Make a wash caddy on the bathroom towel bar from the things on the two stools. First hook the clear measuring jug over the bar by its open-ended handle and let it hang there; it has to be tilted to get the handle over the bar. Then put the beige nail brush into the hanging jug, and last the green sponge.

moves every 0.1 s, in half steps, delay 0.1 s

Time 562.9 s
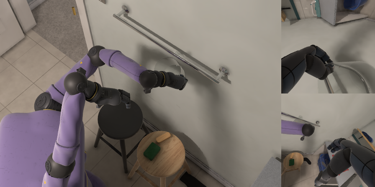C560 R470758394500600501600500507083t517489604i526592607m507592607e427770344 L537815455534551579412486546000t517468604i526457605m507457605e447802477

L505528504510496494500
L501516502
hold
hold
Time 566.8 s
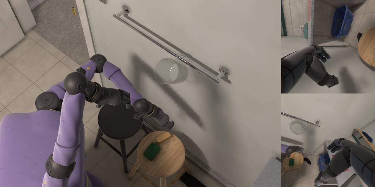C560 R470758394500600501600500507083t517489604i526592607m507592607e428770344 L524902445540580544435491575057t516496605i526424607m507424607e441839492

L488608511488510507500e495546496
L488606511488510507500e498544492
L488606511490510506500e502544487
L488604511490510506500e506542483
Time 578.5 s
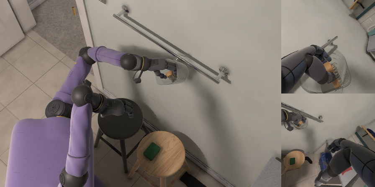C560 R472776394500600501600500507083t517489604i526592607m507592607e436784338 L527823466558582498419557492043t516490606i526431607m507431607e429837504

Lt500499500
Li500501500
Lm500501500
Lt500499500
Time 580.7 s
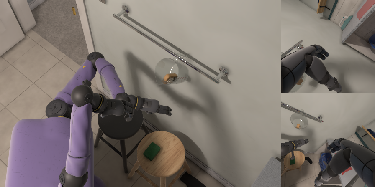C560 R472776393500600501600500507083t517489604i526592607m507592607e436785338 L515867436550584521414544527083t517510605i526410607m507410607e438845501

L484608487518508506500e507532499
L483610486516508507500e512532492
L483610486516508507500e515538490
L484610487518508506500e517544489
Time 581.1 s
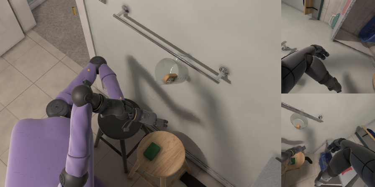C560 R472776393500600501600500507083t517489604i526592607m507592607e436784338 L511891434547583529414535538083t517510605i526410607m507410607e440853499

L483608489518508506500e517544486
L481608487518508506500e519546482
L484610487518508506500e519548479
L484610487518508506500e518548475
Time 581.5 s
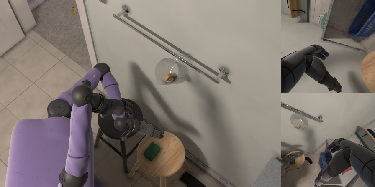C560 R472776393500600501600500507083t517489604i526592607m507592607e436785338 L507915432546581538416526547083t517510605i526410607m507410607e444863495

L481608487518508506500e518548472
L481610487518508506500e518550469
L484610487517508504500e517552467
L484608487517508504500e516552463
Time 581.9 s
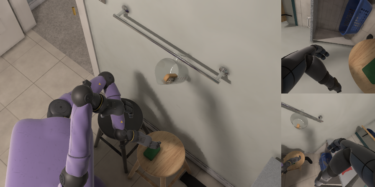C560 R472776393499600501600500507083t517489604i526592607m507592607e436785338 L504939429545577546418515555083t517510605i526410607m507410607e448875489

L484604487515508506500e512550461
L484598487515508506500e509548461
L484586490515506506500e507544462
L488576492512506505500e507538465
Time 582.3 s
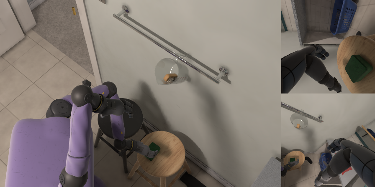C560 R472776393500600501600500507083t517489604i526592607m507592607e436784338 L500960427545573552421505561083t517510605i526410607m507410607e450885480

L489564493510506502500e504532471
L489552493507504502500e502526475
L493530495504502502500
hold
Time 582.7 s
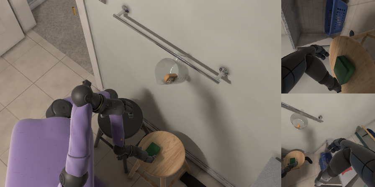C560 R472776393500600501600500507083t517489604i526592607m507592607e436785338 L498971426545571555423500564083t517510605i526410607m507410607e451891475

hold
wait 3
L501500502
hold
hold
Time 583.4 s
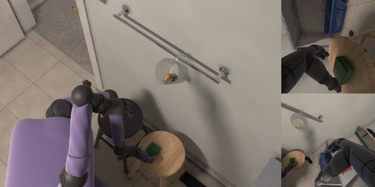C560 R472776393500600501600500507083t517489604i526592607m507592607e436785338 L499971426545571554423500564083t517510605i526410607m507410607e451891475

hold
L504522505
L509542508
L511548509500502500500
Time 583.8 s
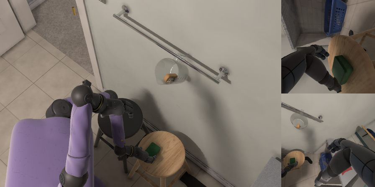C560 R472776393500600501600500507083t517489604i526592607m507592607e436785338 L500975427545571555423500564083t517510605i526410607m507410607e450893473

L511542507
L506536508
L505528506
L503516503
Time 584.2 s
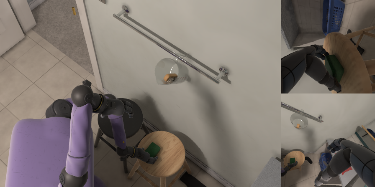C560 R472776393500600501600500507083t517489604i526592607m507592607e436785338 L502983429546571554424500564083t517510605i526410607m507410607e449897470

hold
hold
Lt500492501i500505500m500505500
Lt500485501i500511500m500511500
Lt500486501i500511500m500511500
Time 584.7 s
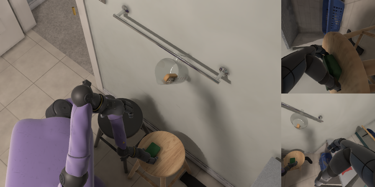C560 R472776393500600501600500507083t517489604i526592607m507592607e436785338 L502984429546571554424500564071t517502606i526415607m507415607e449897470

Lt500489500i500511500m500511500
Lt500489500i500511500m500511500
Lt500487500i500512500m500512500
Lt500499500i500512500m500512500
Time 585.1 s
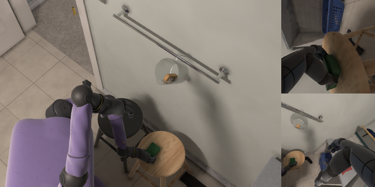C560 R472776393500600501600500507083t517489604i526592607m507592607e436785338 L502984429546571554424500564049t516492606i526427607m507427607e449897470

Lt501494499i500504499m500502499
Lt502478497i500513497m500506499
Lt503462491i500521493m500511497
Lt503461488i500526491m500514496
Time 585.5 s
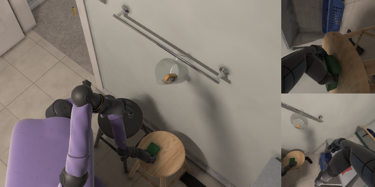C560 R472776393500600501600500507083t517489604i526592607m507592607e436785338 L502984429546571554424500564033t517482605i526434606m507434606e449897470

Lt503467488i500525491m500514497
Lt502476491i500521493m500511498
Lt501484495i500516496m500508499
Lt500489497i500511498m500505500
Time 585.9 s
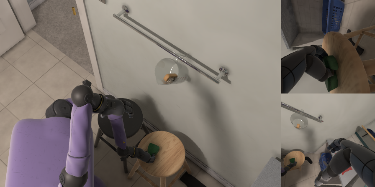C560 R472776393500600501600500507083t517489604i526592607m507592607e436785338 L502984429546571554424500564017t518473604i526441605m507441605e449897470

Lt500493499i500508499m500504500
Lt500495499i500507499m500504500
Lt500495499i500506498m500504499
Lt500495499i500506499m500504499
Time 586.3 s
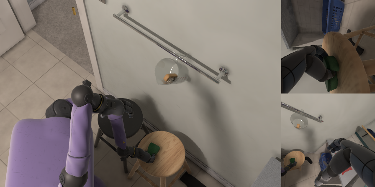C560 R472776393500600501600500507083t517489604i526592607m507592607e436785338 L502984429546571554424500564026t517480606i526439607m507439607e449897470

Lt500494499i500505499m500503499
Lt500494499i500504499
L499476498e508482509
L499446498t500493499i500504499e512464524
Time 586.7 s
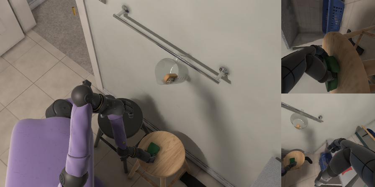C560 R472776393500600501600500507083t517489604i526592607m507592607e436784338 L502982429546571554424500565031t516484606i526437607m507437607e449895471

L500420500e510452536
L500406500498502501500t501493499m500504499e508446543
L502398499497502503500e506440545
L500396497497502503500e502438540
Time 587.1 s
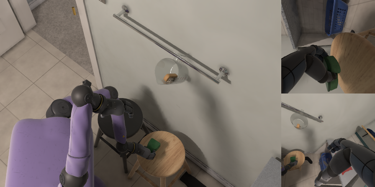C560 R472776393499600501600500507083t517489604i526592607m507592607e436785338 L502962429545572553424500565033t516486606i526437607m507437607e451884480

L500394497495502504500i500504499e500436537
L502394499495502504500e500436534
L502394499495502504500e497438531
L500394497497502503500e495438525
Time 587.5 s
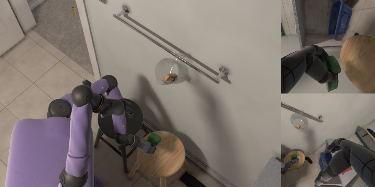C560 R472777393499600501600501507083t517489604i526592607m507592607e436785338 L503938428544575549425500566034t517486606i526437607m507437607e451870488

L500394497497502503500e492438522
L502394499497502505500e491440521
L502396499497502505500e491440518
L500394497495502504500e489440515
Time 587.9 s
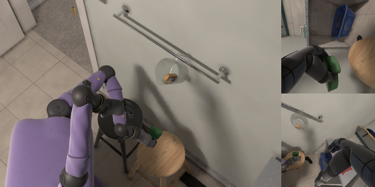C560 R472777393499600501600501507083t517489604i526592607m507592607e436785338 L504915428543578547426500568034t517486606i526437607m507437607e449856493

L500394497495502504500e488440513
L500394497495502504500e486440509
L500394497e488444505
L500392497497502503500e485444504
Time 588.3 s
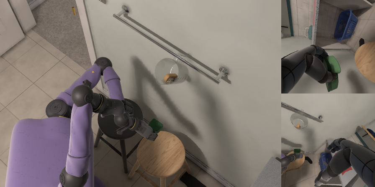C560 R472776393500600501600500507083t517489604i526592607m507592607e436784337 L504891428542580543427500569034t517486606i526437607m507437607e446843495

L500396497495502504500e486446502
L500394497495502504500
L500394497495502504500
L500394497495502504500
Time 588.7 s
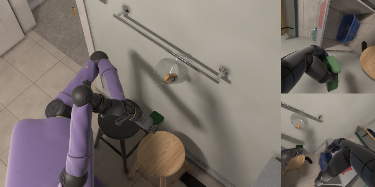C560 R472776393500600501600500507083t517489604i526592607m507592607e436785338 L505867427540583540428501570034t517486606i526437607m507437607e442832495

L500394497495502504500
L500394497495502504500e492454488
L500396500495502504500e491452486
L501394504495502504500
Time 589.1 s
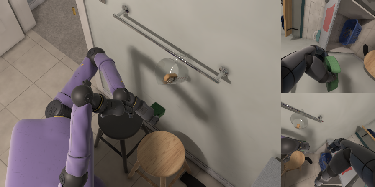C560 R472776393500600501600500507083t517489604i526592607m507592607e436784338 L505844427538585536430501571034t517486606i526437607m507437607e440822493

L503396513495502504500
L504400523
L505404537496502501500
L507408549494502502500
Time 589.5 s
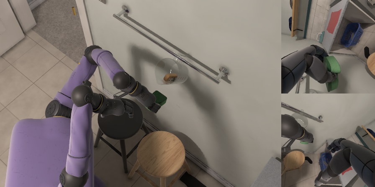C560 R472776393500600501600500507083t517489604i526592607m507592607e436784337 L507821432536587533431502572034t517486606i526437607m507437607e439816490

R497502500 L511420559495502504500e492476491
L510434562495502504500
L509446560497502503500
L509458558498500501500
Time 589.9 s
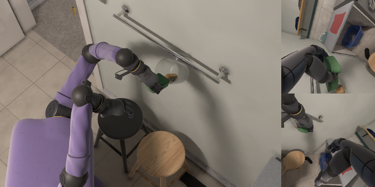C560 R472777394500600501600500507083t517489604i526592607m507592607e436785338 L509806446534590529432502573034t517486606i526437607m507437607e438812489

L509468550498500501500
L506476542
L502486524498500501500
hold
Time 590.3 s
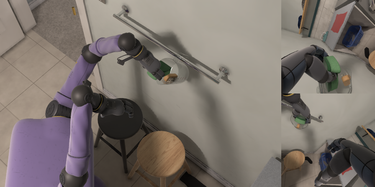C560 R472777394500600501600500507083t517489604i526592607m507592607e436785338 L511800455533590527432503573034t517486606i526437607m507437607e438811488

L497500500
L499500498502500499500
hold
hold
L511522509
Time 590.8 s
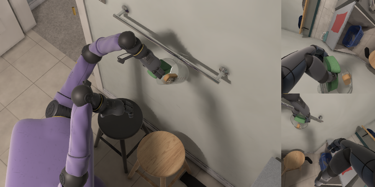C560 R472777394500600501600500507083t517489604i526592607m507592607e436785338 L511800455533590528432503573034t517486606i526437607m507437607e438811488

L527544522
L533554530e504524515
L532552528503498500500e500522513
L529550525
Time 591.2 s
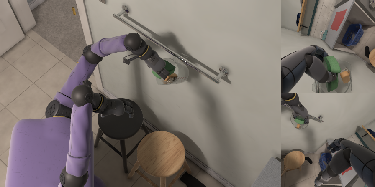C560 R472776394500600501600500507083t517489604i526592607m507592607e436784338 L518811461533590528432502573034t517486606i526437607m507437607e438816491

L529546525
L524538522
L517528514
L508516506
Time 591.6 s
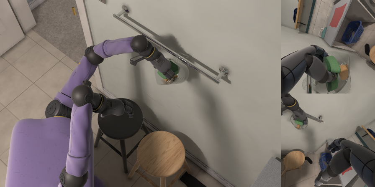C560 R472776394500600501600500507083t517489604i526592607m507592607e436785338 L524819466532590529431501573034t517486606i526437607m507437607e440821493

hold
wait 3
L497500497
L496500495
hold
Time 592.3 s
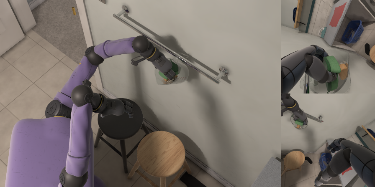C560 R472777394500600501600500507083t517489604i526592607m507592607e436785338 L524820466532590529431501573034t517486606i526437607m507437607e440821493

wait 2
Lt500494500i500502500m500502500
Lt500503500i500494500m500494500
Lt500512500i500485500m500485500
Lt500513499i500485499m500485499
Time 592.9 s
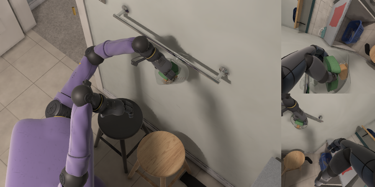C560 R472777394500600501600500507083t517489604i526592607m507592607e436785338 L524820466533590529431501573044t516490606i526431607m507431607e440821493

Lt500510499i500488499m500488499
Lt500506499i500493499m500494499
Lt500502500i500498500m500498500
Li500501500m500501500
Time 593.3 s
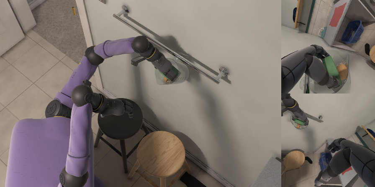C560 R472777394500600501600500507083t517489604i526592607m507592607e436785338 L524820466533590529431501573069t516502605i526417606m507417606e440821493

hold
hold
hold
hold
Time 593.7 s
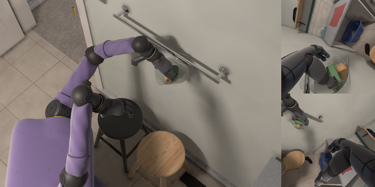C560 R472777394500600501600500507083t517489604i526592607m507592607e436785338 L524820466533590529431501573068t516502606i526418607m507418607e440821493

L484480487
L471458475
L462450467
L461456463
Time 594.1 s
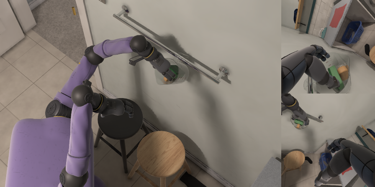C560 R472776394500600501600500507083t517489604i526592607m507592607e436785338 L520814463533590529431502573068t516502606i526418607m507418607e439818492

L455464457e491474492
L448472447e486476496
L446480446e489480496
L450486448
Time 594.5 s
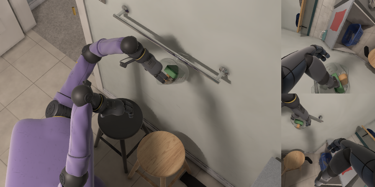C560 R472776394500600501600500507083t517489604i526592607m507592607e436784338 L510806453533590529431502573068t516502606i526418607m507418607e436813491

L457488455
L465490464
L480494480501500502500
L494500492
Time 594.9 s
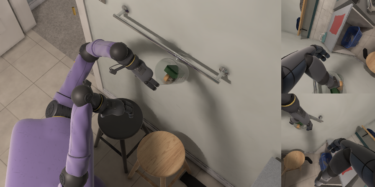C560 R472776394500600501600500507083t517489604i526592607m507592607e436784338 L502804444533590529431502573068t516502606i526418607m507418607e435811490

hold
hold
hold
hold
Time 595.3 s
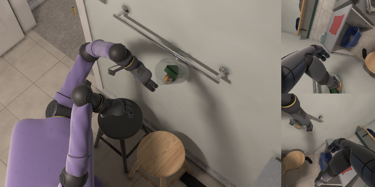C560 R472777394500600501600500507083t517489604i526592607m507592607e436784338 L502804444532590529431501573068t516502606i526418607m507418607e435811490

hold
hold
hold
hold
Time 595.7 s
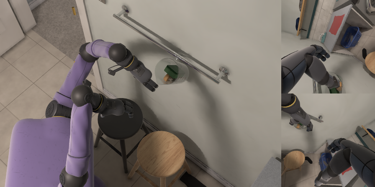C560 R472777394500600501600500507083t517489604i526592607m507592607e436784338 L502804444532590529431501573068t516502606i526418607m507418607e435811490

hold
hold
hold
hold
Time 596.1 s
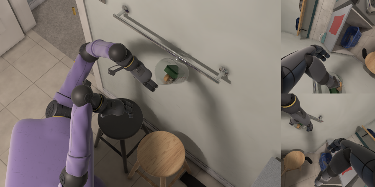C560 R472777394500600501600500507083t517489604i526592607m507592607e436784338 L502804444532590529431501573068t516502606i526418607m507418607e435811490

done
